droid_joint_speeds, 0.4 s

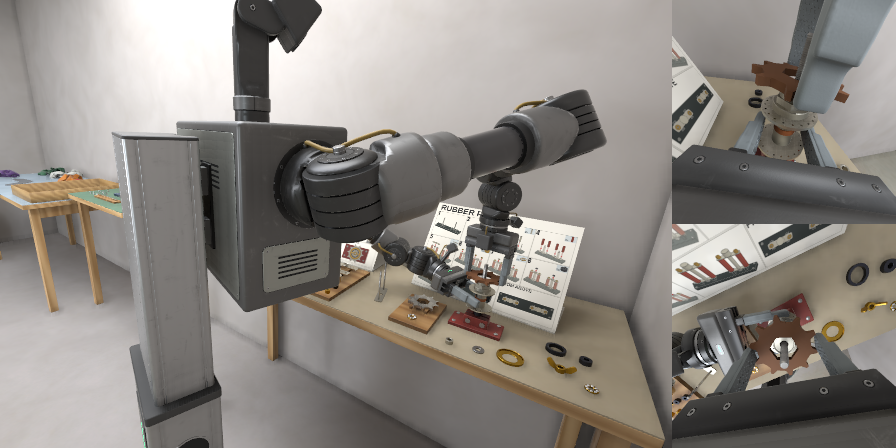R joints 108 19 -119 85 -68 19 -29, 589 -197 153, 0 0 -100, 7 -100 0, 81. L joints 69 -2 -116 50 19 33 -98, 589 -197 82, 0 -98 -18, -100 0 0, 50. Torso joints 775. Base. Camera -195 -588 488, 58 77 -27, 80 -59 5

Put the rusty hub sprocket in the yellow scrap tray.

[0.10, 0.00, 0.03, 0.01, -0.07, 0.08, -0.01, 0.36, 0.05, 0.14, -0.02, 0.19, 0.02, -0.04, -0.02, 0.55, 0.000, 0.000, 0.000, 0.000]
